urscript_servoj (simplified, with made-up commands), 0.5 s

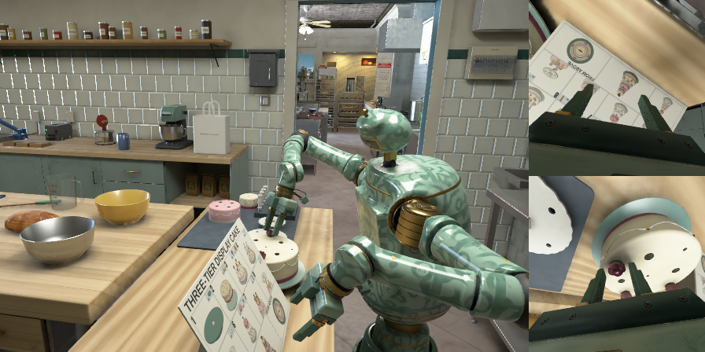R joints 125 35 -108 126 106 -74 79, 456 -74 135, 31 22 -92, -57 82 0, 41. L joints 108 108 -91 132 115 -70 49, 401 401 134, 51 -28 -81, -3 94 -34, 80. Torso joints 257. Base. Camera 473 1105 637, 1 -97 -26, -100 -1 1
right: servoj([2.1870, 0.6100, -1.8764, 2.1908, 1.8460, -1.2998, 1.3752])
right: rq_move(160)
left: servoj([1.8805, 1.8905, -1.5910, 2.2961, 2.0083, -1.2255, 0.8542])
left: rq_move(70)
set_torso([0.257])
set_base([0.000, 0.000, 0.0000])

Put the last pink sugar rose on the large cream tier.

right: servoj([2.2484, 0.7896, -1.8853, 2.2706, 1.9114, -1.3485, 1.3243])
